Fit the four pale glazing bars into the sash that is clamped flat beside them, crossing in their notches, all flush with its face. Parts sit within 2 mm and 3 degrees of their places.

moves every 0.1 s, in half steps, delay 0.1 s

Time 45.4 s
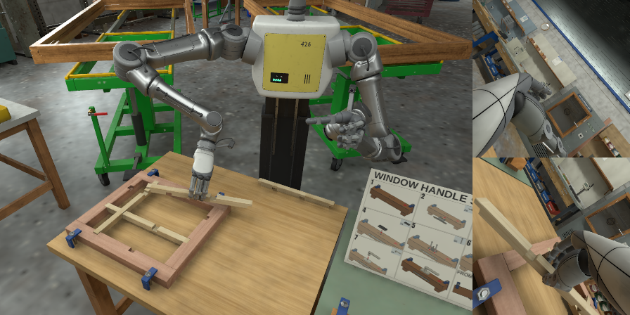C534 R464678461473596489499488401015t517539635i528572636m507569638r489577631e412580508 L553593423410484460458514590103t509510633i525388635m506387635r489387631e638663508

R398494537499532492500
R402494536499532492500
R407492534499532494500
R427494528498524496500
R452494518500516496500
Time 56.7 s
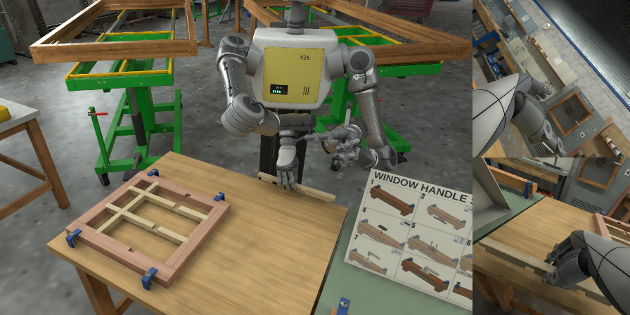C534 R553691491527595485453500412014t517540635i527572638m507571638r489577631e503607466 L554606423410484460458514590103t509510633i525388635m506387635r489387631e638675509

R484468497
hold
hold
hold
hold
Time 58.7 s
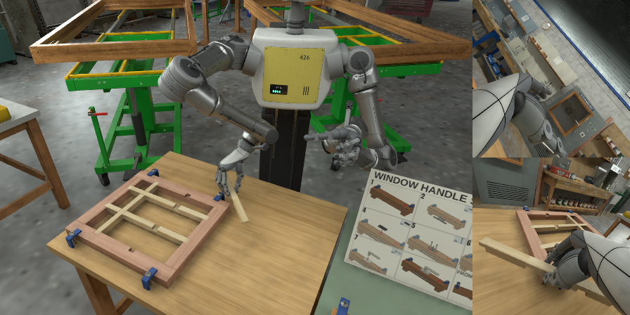C534 R493682468506596471404497472014t517540635i527572638m507571638r489577631e459581470 L554606423410484460458514590103t509510633i525388635m506387635r489387631e638675509

R404498469500538502500
R402498469498538504500
R404498469498538504500
R406498470498538504500
R406498468500538504500
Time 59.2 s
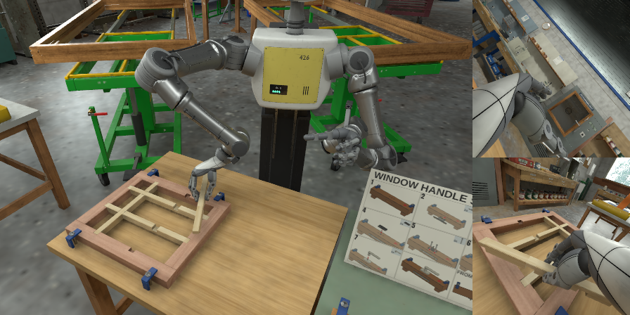C534 R467682459494595471400495506014t517540635i527572638m507571638r489577631e440578481 L554606423410484460458514590103t509510633i525388635m506387635r489387631e638675509

R405496467498538504500
R406498468498538502500
R410500470498536502500
R418506475498532504500
R443518481498522504500
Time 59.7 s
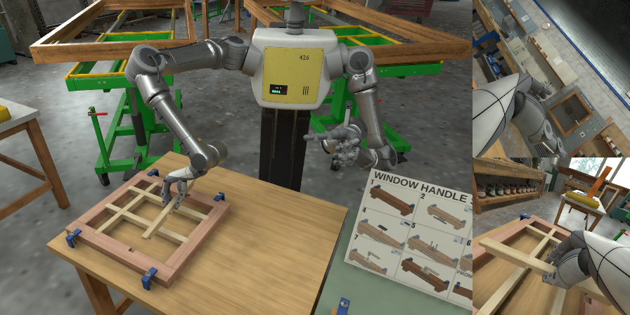C534 R445682451484595474407494536014t517540635i527572638m507571638r489577631e430578489 L554606423410484460458514590103t509510633i525388635m506387635r489387631e638675509

R469530489498512502500
R488532497
R498526502500502500500
R504514502
hold
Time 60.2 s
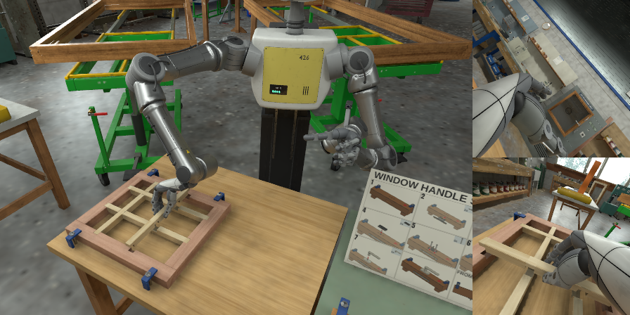C534 R436690447480595476412493547014t517540635i527572638m507571638r489577631e429583489 L554606423410484460458514590103t509510633i525388635m506387635r489387631e638675509

hold
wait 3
R504496502
hold
hold
hold
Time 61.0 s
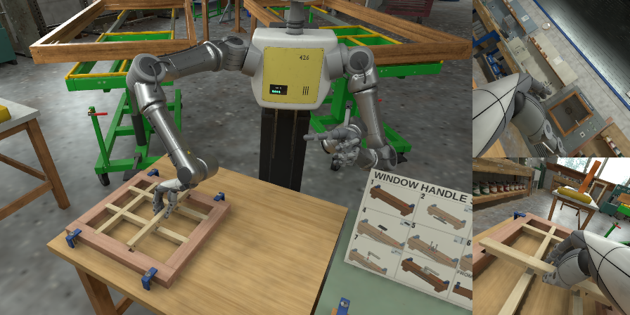C534 R437690447480595475412493546014t517540635i527572638m507571638r489577631e429584488 L554606423410484460458514590103t509510633i525388635m506387635r489387631e638675509

R502500500500500502500
R502504500
R502512502500500502500
R502518502
R502522502
R502520502
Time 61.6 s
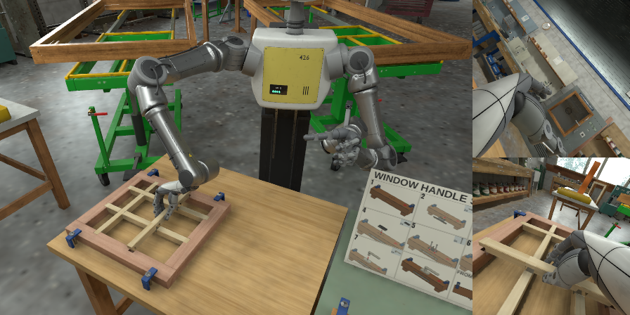C534 R437692447479595476412492546014t517540635i527572638m507571638r489577631e430586487 L554606423410484460458514590103t509510633i525388635m506387635r489387631e638675509

R502518502e509512491
R502514502
R502510502
R502508502
hold
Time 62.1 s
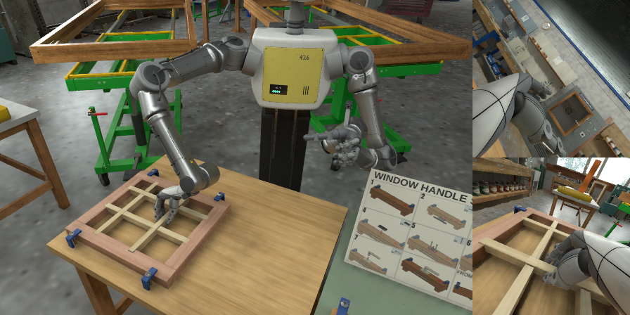C534 R437697447479595475412492546014t517541635i527572638m507571638r489577631e432589486 L554605423410484460458514590103t509510633i525388635m506387635r489387631e638675509

hold
Rt501503499i499494499m500492498
Rt500501500i500498500m500497500
Rt500501500i500501500m500501500
R502500500t500501500r500501500
Rt500500499m500501499r500502500
Ri500501500m500501500r500502500
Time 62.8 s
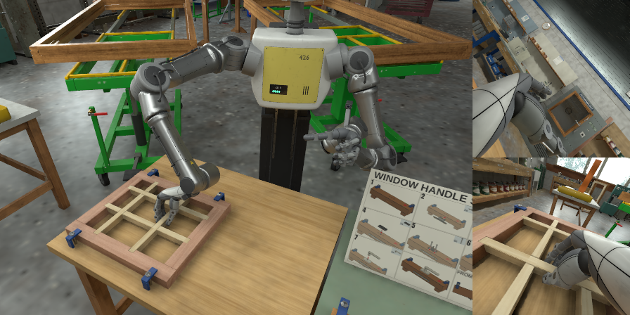C534 R437698447479595475412492546018t516539636i527573638m507573639r489577631e432590486 L554606423410484460458514590103t509510633i525388635m506387635r489387631e638675509

Rt500497499i500503499m500503499r500504500
Rt499492499i499504498m499504498r500506500
Rt498490500i498503499m499504498r500509500
Rt498490500i498503499m500505499r500510500
Rt498490500i499505499m500506499r500510500
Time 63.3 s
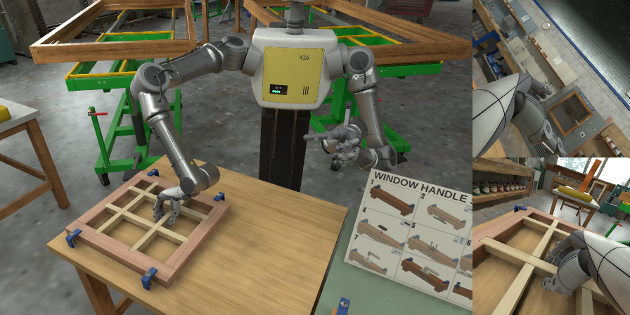C534 R437698447479595475412492546031t515530635i526577636m506577636r489586632e432590486 L554605423410484460458514590103t509510633i525388635m506387635r489387631e638675509

Rt498490499i499507499m500508499r500510500
hold
Ri500501500m500502500r500503500
Rm500499500r500499500
R500488502m500497500r500498500
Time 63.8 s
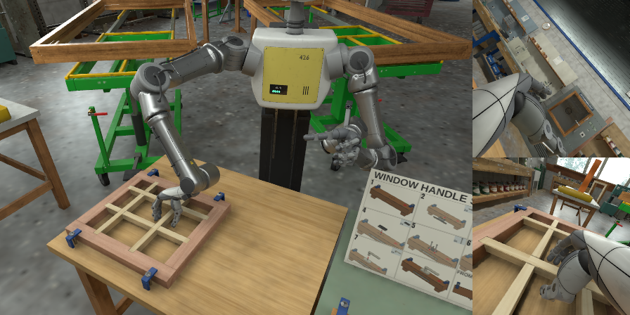C534 R437698447479595475412492546049t513519634i525584635m507586635r489598632e432590486 L554606423410484460458514590103t509510633i525388635m506387635r489387631e638675509

R502474504m500498500r500497500
R503446510r500497500
R504420520r500497500
R505402535r500497500
R508400547
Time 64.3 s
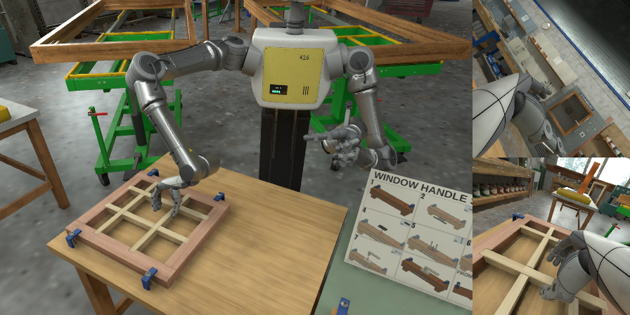C534 R437688449479594475412492546048t513519634i525583635m507583636r489594632e429582488 L554606423410484460458514590103t509510633i525388635m506387635r489387631e638675509

R509402557r500497500
R511408559
R510432551r500497500
R507456539r500497500e492470521
R502480522r500497500
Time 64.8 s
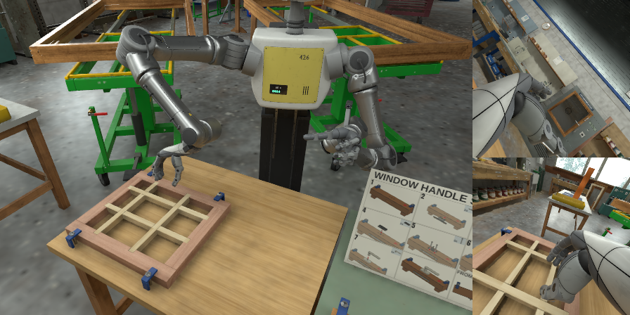C534 R439665462479594475412493546048t513519634i525583635m507583636r489590632e421566500 L554605423410484460458514590103t509510633i525388635m506387635r489387631e638675509

Rr500497500
R502498502r500497500
Rr500497500
hold
hold
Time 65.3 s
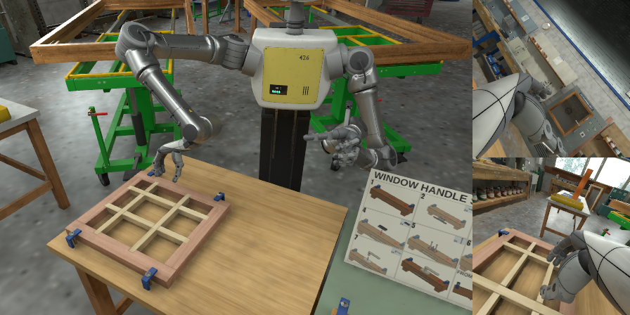C534 R439663465479595475412492546048t513519634i525583635m507583636r489585632e421564501 L554606423410484460458514590103t509510633i525388635m506387635r489387631e638675508

hold
hold
hold
hold
hold
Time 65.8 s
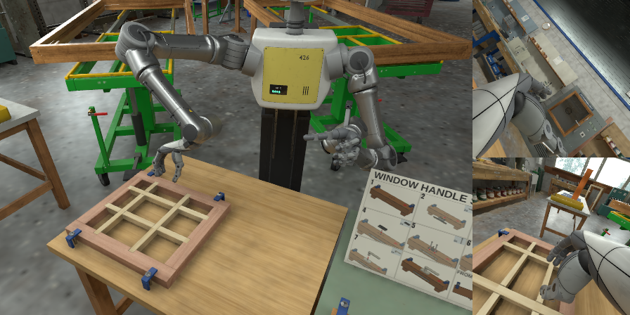C534 R439663465479595475412492546048t513519634i525583635m507583636r489584632e421564501 L554606423410484460458514590103t509510633i525388635m506387635r489387631e638675509

hold
hold
hold
hold
hold
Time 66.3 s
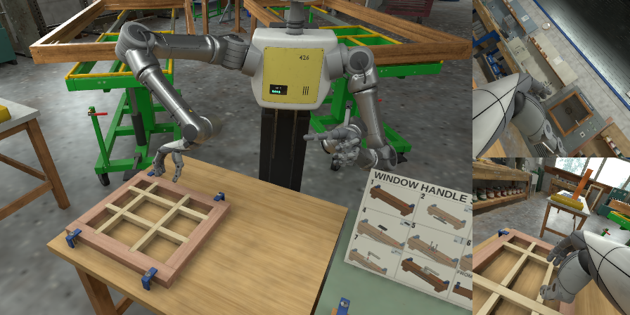C534 R439663465479595475412492546048t513519634i525583635m507583636r489584632e421564501 L554606423410484460458514590103t509510633i525388635m506387635r489387631e638675509

done
